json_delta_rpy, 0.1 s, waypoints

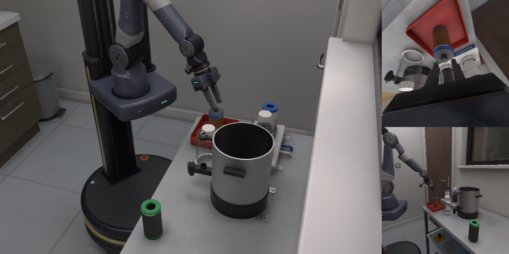R 455 132 158, 44 14 -88, -32 95 -1, 32. Base. Camera 1400 -700 957, -65 49 -59, 61 79 -1

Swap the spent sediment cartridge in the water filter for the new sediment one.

{"arm": {"position": {"x": 2.5, "y": 1.7, "z": -17.4}, "rotation": {"roll": 0.1, "pitch": 0.0, "yaw": 0.0}}, "base": {"forward": 0.2, "left": -0.2, "turn_left": 0.0}}
